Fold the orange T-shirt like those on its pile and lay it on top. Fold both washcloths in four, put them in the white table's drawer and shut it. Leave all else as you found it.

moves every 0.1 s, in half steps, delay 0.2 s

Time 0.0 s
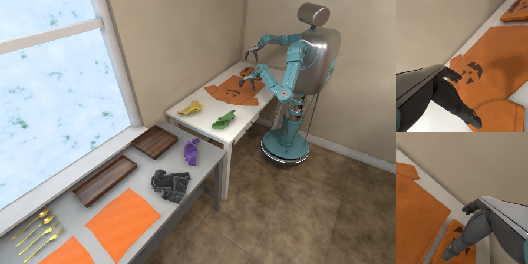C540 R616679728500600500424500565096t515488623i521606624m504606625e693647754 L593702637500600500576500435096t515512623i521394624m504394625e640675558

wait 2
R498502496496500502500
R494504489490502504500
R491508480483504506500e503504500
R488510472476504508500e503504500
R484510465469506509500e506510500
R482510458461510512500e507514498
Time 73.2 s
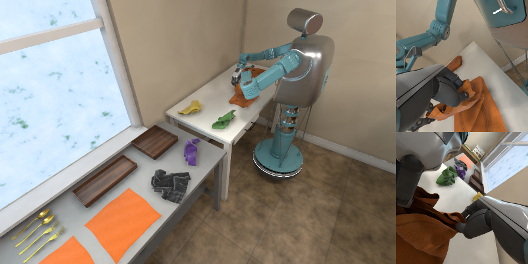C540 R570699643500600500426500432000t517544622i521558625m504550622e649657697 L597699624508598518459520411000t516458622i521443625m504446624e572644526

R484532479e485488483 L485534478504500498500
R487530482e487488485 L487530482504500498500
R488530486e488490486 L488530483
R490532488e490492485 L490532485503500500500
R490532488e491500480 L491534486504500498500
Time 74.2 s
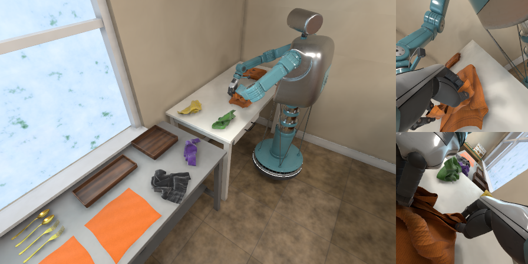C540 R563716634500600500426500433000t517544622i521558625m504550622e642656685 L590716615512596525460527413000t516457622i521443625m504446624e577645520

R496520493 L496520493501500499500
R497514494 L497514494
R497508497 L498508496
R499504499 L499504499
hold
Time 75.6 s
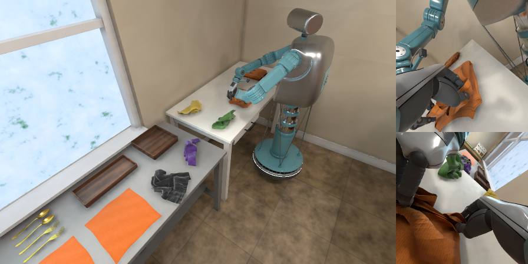C540 R562722632500600500426500432000t517543622i521558625m504551623e642658678 L588722613512596527460529413000t516458623i521443625m504445624e579648519

R497500494t499490501i500507500m500508500 L496500496t500508500i500494500m500494500
R497500494t500498500i500502500m500501499 L497500494t500502500i500498500m500498500
R497500494t501495500i500506500m500505500 L497500494t500505500i500494500m500495500
R496500496t501499500i500501500m500501500 L497500494t500502500i500498500m500498500
R494500494t500494500i500506500m500506500 L494500494t500507500i500493500m500493500
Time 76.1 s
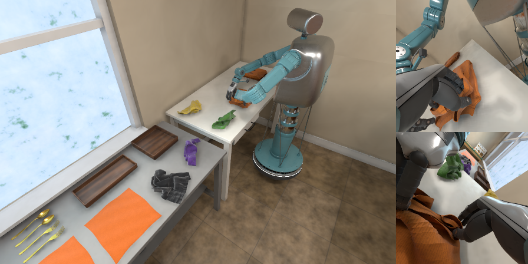C540 R561722631500600500426500432019t514529625i521563625m504564625e641658677 L588722611512596527460529413019t515470624i521437625m504436625e579647519

R496500493t500499500i500502500m500501500 L494500494t500502500i500498500m500498500
R496500493t500494500i500507500m500506500 L496500493t500506500i500494500m500494500
R494500492t500499500i500501500m500501500 L494500492t500502500i500498500m500498500
R493498490t500493500i500506500m500506500 L493498490t500506500i500494500m500494500
R491496486t500498500i500501500m500501500 L493496487t500502500i500498500m500499500
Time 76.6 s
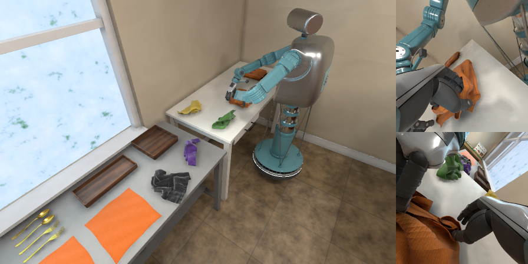C540 R560722629500600500426500432028t515525625i521569625m504569625e640657674 L586722610512596527460529413030t515476624i521431626m504430625e580646518

R490492485t500494500i500505500m500505500 L490494485t500504500i500496500m500496500
R490490485t500499500i500501500m500501500 L488490486i500499500m500498500
R490488488t500496500i500504500m500504500 L490488488t501503500i500497500m500497500
R493488493 L494488492
R497486497 L498486496
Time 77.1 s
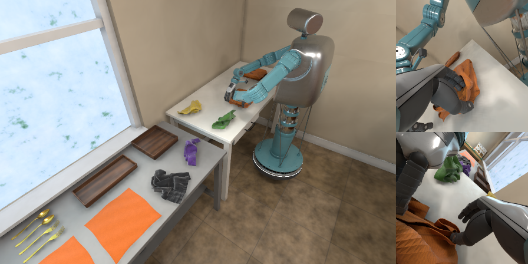C540 R558721626500600500426500432040t515519625i521574625m504574626e638655669 L584721606512596527460529413041t514481624i521425626m504425625e580644516

R501482501 L500482500t500501500
R502478504 L502476504
R503474506 L504474507
R504472507 L506472508
R506470508 L506470508
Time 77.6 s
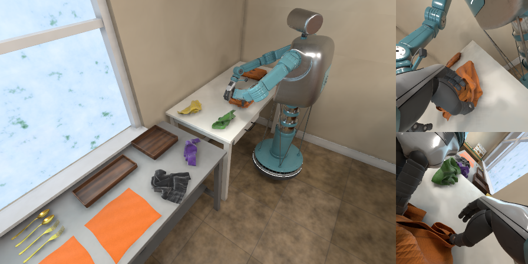C540 R557716625500600500426500433045t515517625i521577626m504577626e638654670 L583716606512596527460529413045t515483624i521423626m504423625e581641514

R507470507 L506470508
R506472508e499484527 L506472508
R506474508 L504476507
R504478507 L504478507
R504484504 L504484504
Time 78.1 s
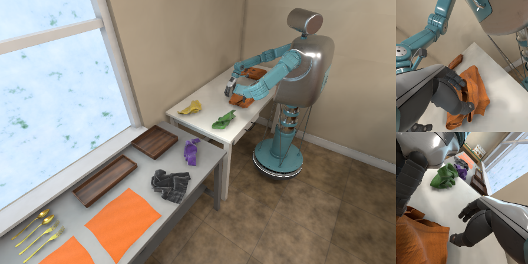C540 R558709627500600500426500433045t515517625i521577626m504577626e638651677 L585708608512596527460529413045t515483624i521423626m504423625e580638513

R503490503 L503490503
Re497490506
hold
L500500500
hold
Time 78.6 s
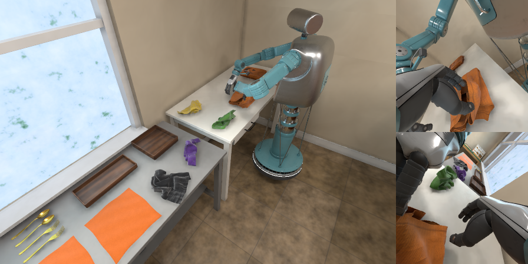C540 R559705628500600500426500433045t515517625i521577626m504577626e638649681 L586705609512596527460529413045t515483624i521423626m504423625e580636513

hold
L500502497
L498504496499500501500
L498508493494500503500
L498512490492500503500
L497516486490500504500
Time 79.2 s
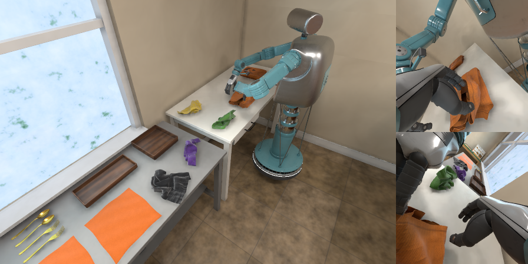C540 R559705628500600500426500433045t515517625i521577626m504577626e638648681 L585705608512596526460528413045t515483624i521423626m504423625e580636513

L495518485489500506500
L497518483489500506500
L498520484489500506500
L497520486490500504500
L497518489490500504500
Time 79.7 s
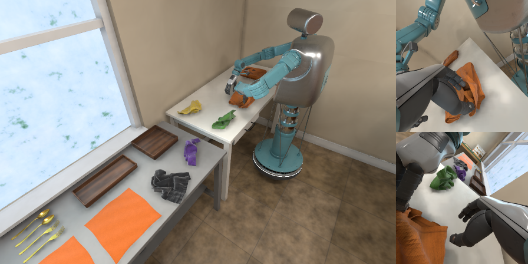C540 R559705628500600500426500432045t515517625i521577626m504577626e638648681 L585710604507598517459518411045t515483624i521423626m504423625e580636513

L498516490490500504500
L498516493490500504500
L500516494489500503500
L500516494489500503500e492502509
L498516493490500504500
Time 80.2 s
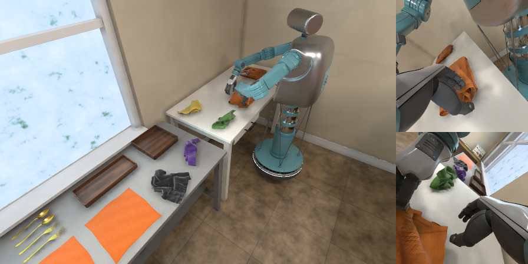C540 R559705628500600500426500432045t515517625i521577626m504577626e638648681 L584715601503600507458508410045t515483624i521423626m504423625e580637514

L497516494492500506500
L500516494493500504500
L500512494492500503500
L500508494492500503500
L498506496494500503500t500499500i500501500
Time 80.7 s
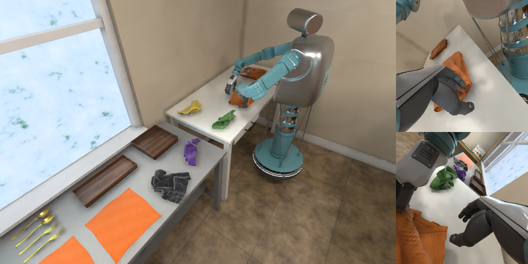C540 R559705628500600500426500432045t515517625i521577626m504577626e638648681 L583719599499600499458499409045t515483624i521423626m504423625e579638515

L498504496496500502500t500494499i500504499m500502499
L498500496496500502500t500498500i500503500m500502500
L498500496t500494500i500504500m500502500
L497500494499500501500t501485497i500510498m500506499
L497500494499500501500t500498500i500503500m500504500
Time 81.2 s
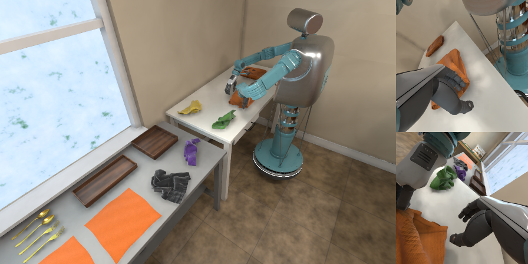C540 R559705628500600500426500432045t515517625i521577626m504577626e638648681 L583720598497600494458493409039t515480624i521426625m504425625e578639516

L498500496496500502500t500496500i500504500m500503500
L498500496t501487497i499510498m500506499
L498500496t500500501i500502501m500504501
L498500496499500501500t500499500i500501500m500502500
L497500497t500494498i500505499m500504499
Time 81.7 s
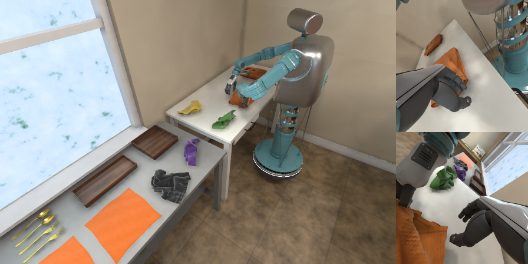C540 R559705628500600500426500433045t515517625i521577626m504577626e638648681 L582720596496600492458491410016t516466622i521438624m504432624e578639516

Lt499503501i500499500m500501500
Lt500496499i500503499m500502499
Lt499506502i500497501m500500501
Lt500498500i500501500m500501500
Lt501491497i500506498m500503499
Lt500503501i500498501m500500501
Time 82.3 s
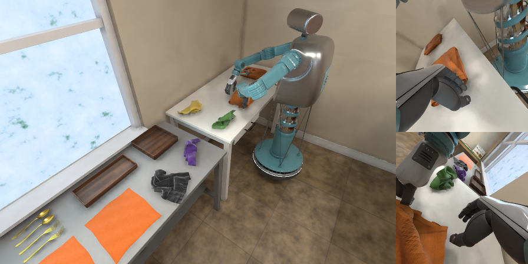C540 R559705628500600500426500432045t515517625i521577626m504577626e638648681 L582720596496600491458490410016t515467623i521438624m504435625e578638516

L501498499t499507502m500499501
L500496497
L497492497501498499500i500497500m500499500
L493486496501494499500t500502500
L491482495503490500500m500499500
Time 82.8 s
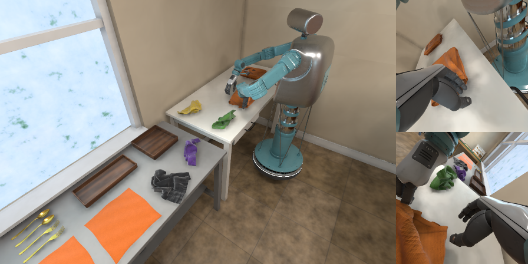C540 R559705628500600500426500432045t515517625i521577626m504577626e638648681 L582720595496600491458490410020t515471625i521436625m504435625e579638515

L491478495504488498500m500499500
L493478493504488498500t500501500i500499500m500498500
L493480496504488498500m500499500
L494480500504486498500t500503500i500497500m500498500
L493482502503484500500m500498500
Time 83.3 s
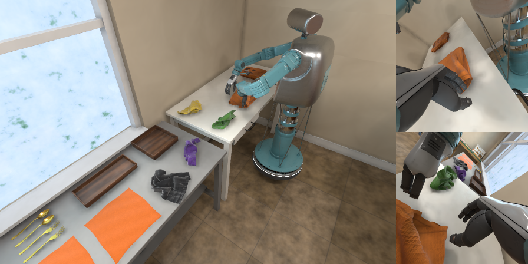C540 R559705628500600500426500432045t515517625i521577626m504577626e638648681 L580714594497600494467494406023t515472624i521434625m504433625e580633512

L494484506503480500500m500498500
L493484510503476500500t501503500i500498500m500497500
L490484516503474500500i500498500
L491486519503470500500t500503500i500497500m500497500
L489486520503468500500t500502500
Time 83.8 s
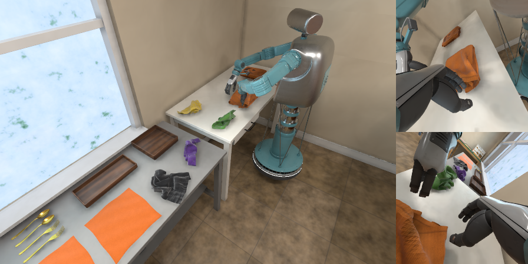C540 R559705628500600500426500432045t515517625i521577626m504577626e638648681 L578710596499600497485497401030t515476625i521431625m504430625e582630510

L491486521501466499500t500503500i500497500m500497500
L489486523501466499500
L488488522503468500500t500504500i500496500m500497500
L489488520503470500500t500502500i500498500
L491490519503474500500t500504500i500497500m500497500
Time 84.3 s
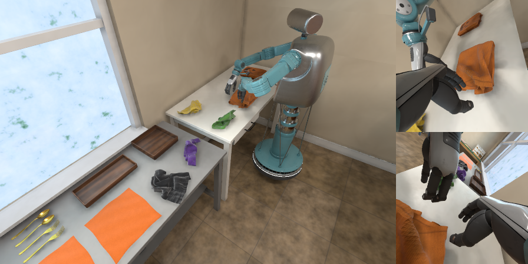C540 R559705628500600500426500433045t515517625i521577626m504577626e638648681 L575706601500600498515498401038t515480624i521427625m504426625e581631511

L493492516501478501500t500502500
L495496511501484501500t500504500i500496500m500496500
L496496507500490500500
hold
L499498501500498500500
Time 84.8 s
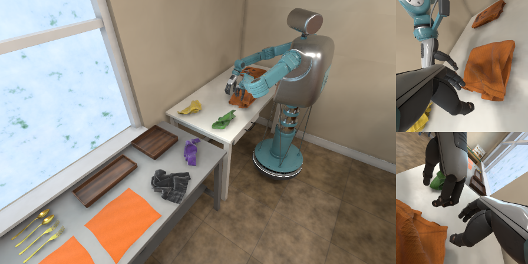C540 R559705628500600500426500432045t515517625i521577626m504577626e638648681 L573704606500600500534500406047t515484624i521422625m504422625e580634513

L500500500
hold
hold
R500500503 L501500501 B500500501
R500500506 L502500504500502500500 B500500503
R502500510500502500500 L500500508 B500500505
